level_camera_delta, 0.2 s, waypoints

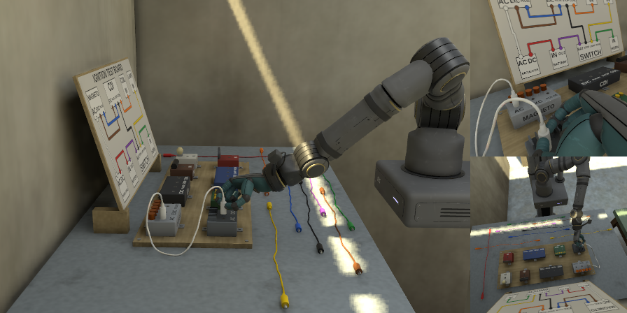R -24 399 1078, -61 62 -50, -63 -1 77, 3, tips 15 27 91, 16 48 92, 6 38 53. Base. Camera 470, 0 26 97, 100 -1 0

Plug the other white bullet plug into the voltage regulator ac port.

R499504499500500499497t501515491i503486491m500500500 B500500500
